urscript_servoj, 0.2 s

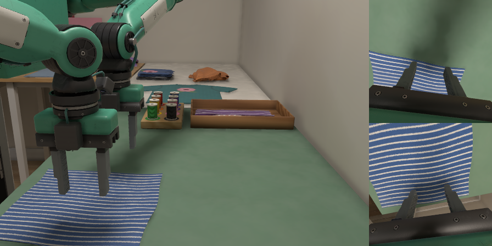R joints 117 75 -137 124 -98 68 -46, 431 -393 67, 1 0 -100, 100 8 1, 54. L joints 96 -12 -111 91 96 -68 17, 414 -193 67, 0 0 -100, 100 10 0, 53. Torso joints 597. Base. Camera 664 -848 321, -15 94 -29, 99 16 1
servoj([2.0334, 1.3095, -2.3995, 2.1726, -1.7034, 1.1841, -0.8092]) # right
rq_move(131) # right
servoj([1.6826, -0.2070, -1.9322, 1.5963, 1.6753, -1.1889, 0.2895]) # left
rq_move(131) # left
set_torso([0.597])
set_base([0.000, 0.000, 0.0000])

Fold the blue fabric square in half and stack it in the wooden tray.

servoj([1.9348, 1.3959, -2.3103, 2.1656, -1.7530, 1.2174, -0.8703]) # right
servoj([1.6566, -0.2674, -1.9405, 1.5433, 1.6678, -1.1832, 0.3023]) # left
set_base([0.000, 0.000, -0.0004])
